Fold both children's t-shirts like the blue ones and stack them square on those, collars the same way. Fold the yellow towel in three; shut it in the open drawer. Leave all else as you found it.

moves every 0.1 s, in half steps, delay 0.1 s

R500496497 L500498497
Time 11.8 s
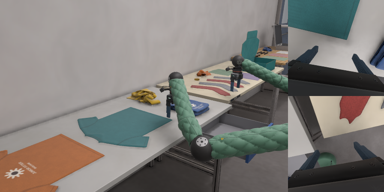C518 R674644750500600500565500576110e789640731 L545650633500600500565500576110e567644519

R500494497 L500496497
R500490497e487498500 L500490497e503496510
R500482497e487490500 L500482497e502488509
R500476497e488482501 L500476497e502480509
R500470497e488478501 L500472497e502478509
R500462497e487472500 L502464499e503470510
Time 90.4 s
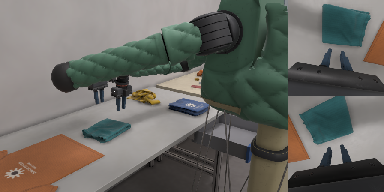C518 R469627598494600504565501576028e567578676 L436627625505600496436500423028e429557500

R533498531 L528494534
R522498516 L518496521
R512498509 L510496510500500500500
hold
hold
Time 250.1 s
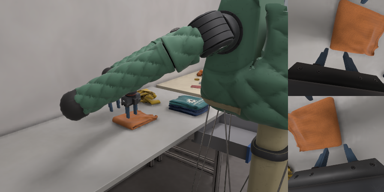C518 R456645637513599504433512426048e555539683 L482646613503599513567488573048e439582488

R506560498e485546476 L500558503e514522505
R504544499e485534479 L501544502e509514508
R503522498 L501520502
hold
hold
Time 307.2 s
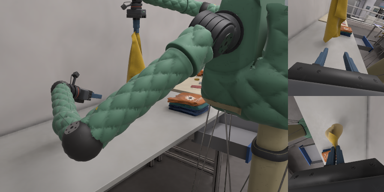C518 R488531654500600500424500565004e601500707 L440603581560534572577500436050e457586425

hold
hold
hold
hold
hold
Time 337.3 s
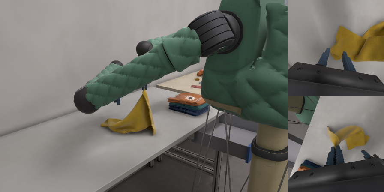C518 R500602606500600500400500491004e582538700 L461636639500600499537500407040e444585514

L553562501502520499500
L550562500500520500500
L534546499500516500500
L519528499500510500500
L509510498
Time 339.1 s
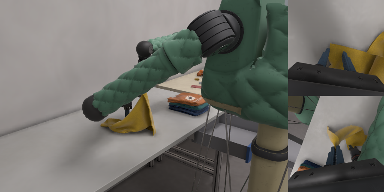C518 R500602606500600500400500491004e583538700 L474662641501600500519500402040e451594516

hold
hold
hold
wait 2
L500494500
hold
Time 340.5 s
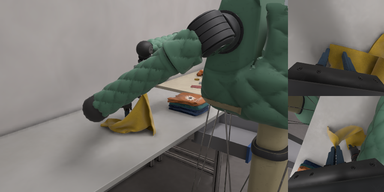C518 R500602606500600500400500491004e583538700 L474662641501600500519500402040e451595516

L502502499
L502502499
L502502499
L502502499
L500504497
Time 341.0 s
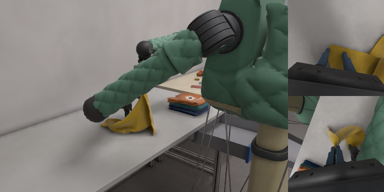C518 R500602606500600500400500491004e583538700 L474663641501600500519500402040e452596516

L500504497
hold
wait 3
L502504496500500500493
L502504493
L503502490
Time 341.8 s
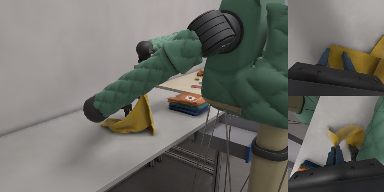C518 R500602606500600500400500491004e583538700 L474664641501600500519500402040e452596516

L503502488501500502493
L503504488
L503504488500500500493
L503502488
L504504489500500500493
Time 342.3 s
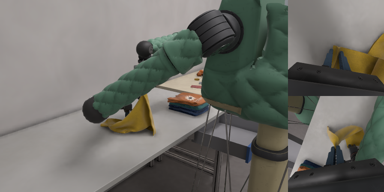C518 R500602606500600500400500491004e583538700 L474664638500600500519500402020e452596514

L503504490
L502502493500500500495
hold
L503504498500500500497
hold
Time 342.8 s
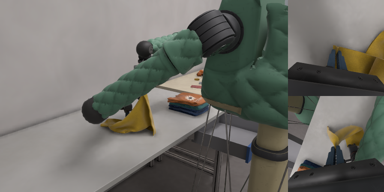C518 R500602606500600500400500491004e583538700 L474664637500600500519500402007e451596513

hold
hold
L502504499499500498497
R500496497500502500500 L502500499499500498504
R500494497 L502494499500498500500
R502492496500506500500 L500480497
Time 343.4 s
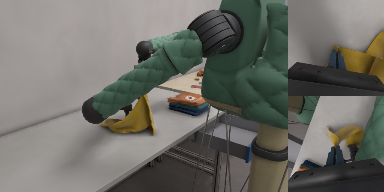C518 R500602606500600500400500492004e582538700 L474664637500600500519500402004e451596513

R504488492500510500500 L498464497500496500500
R506484488502512499500 L495446496500492500500
R505480486503516500500 L493434498500490500500
R504478485501518502500 L489426498500490500500
R504478482500520500500 L484422499499490498500
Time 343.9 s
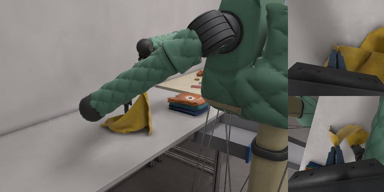C518 R500599604500600501400500503004e581537699 L473651637500600500525500403004e449593512

R504478482500520500500 L483422497499486498500
R503480483500520500500 L482424499500484500500
R503480483500520500500 L479424498500482500500
R503478483500520500500 L474424499500480500500
R504478482500520500500 L470426500500480500500
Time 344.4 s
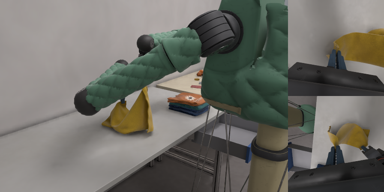C518 R501593600500600501402500522004e578536698 L467631637501600500539500408004e444586512

R504480482500520500500 L467426502498480501500
R504480482500520500500 L466428501497480500500
R504480482500520500500 L466426501500480500500
R504480482500520500500e490496497 L466428501500480500500
R504480482500520500500e489494496 L467428502500480500500e476444515
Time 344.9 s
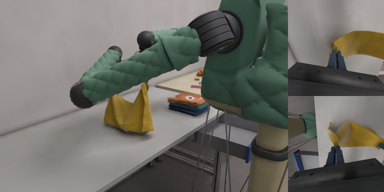C518 R501588595500600501408500540004e574535696 L457611637501600500556500417004e441579513

R503478480500520500500e489496496 L465428503500482500500e470428513
R503480480500520500500 L465428503500482500500e471424511
R506482481500520500500 L465430503500480500500e475430513
R506480481500518500500 L465430503500482500500e485450513
R504482482500518500500 L468438504500484500500e490458517
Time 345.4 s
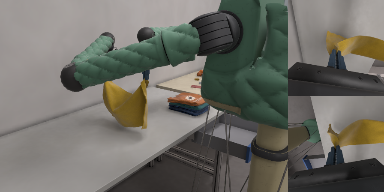C518 R502584590500600501417500556004e570533695 L447592638501600500570500428004e433561514

R504486485500514500500 L475450503500486500500e488448514
R504490489498510501500 L482464503500490500500e490456510
R504490492498508501500 L488474501500492500500
L497484500
hold
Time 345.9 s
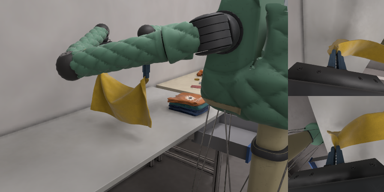C518 R502581587500600500424500564004e568533693 L441582639501600500576499436004e429550515

L503496500
hold
hold
hold
hold
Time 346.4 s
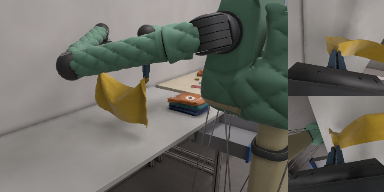C518 R502581587500600500423500564004e568532693 L441582639501600500576499436004e429549515

L506496501
hold
hold
hold
hold
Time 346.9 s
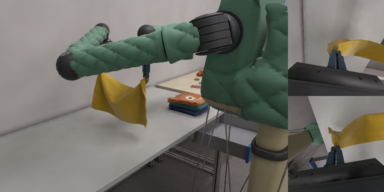C518 R502581587500600500423500564004e568532693 L441582639501600500576499436004e429549515

hold
hold
hold
hold
hold
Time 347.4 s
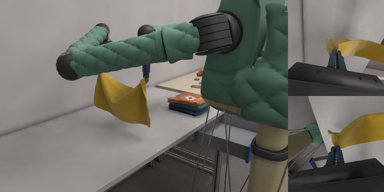C518 R502581587500600500423500564004e568532693 L441582639501600500576499436004e429549515

hold
hold
hold
hold
hold
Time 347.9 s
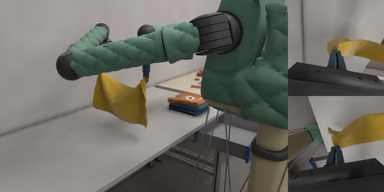C518 R502581587500600500423500564004e568532693 L441582639501600500576499436004e429549515

hold
hold
hold
hold
hold
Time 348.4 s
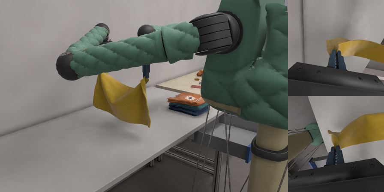C518 R502581587500600500423500564004e568532693 L441582639501600500576499436004e429549515

hold
hold
hold
hold
hold
